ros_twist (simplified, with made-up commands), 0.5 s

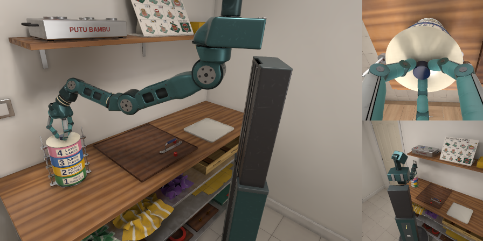R 717 -22 245, 4 10 -99, -93 -35 -7, 27, tips 0 -21 153, 17 10 151, -21 12 153. Base. Camera 51 786 760, 14 -90 -42, -99 -17 4

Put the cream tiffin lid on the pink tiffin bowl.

twist: {linear: {x: 0.000, y: 0.000, z: 0.000}, angular: {x: 0.00, y: 0.00, z: 0.00}}
gripper: {position: 0.046}
thumb: {thumb_x: 0.000, thumb_y: -0.018, thumb_z: 0.001}
index: {index_x: 0.023, index_y: 0.016, index_z: 0.002}
middle: {middle_x: -0.015, middle_y: 0.011, middle_z: 0.000}
cmd_vel: {linear: {x: 0.000, y: 0.000}, angular: {z: 0.000}}
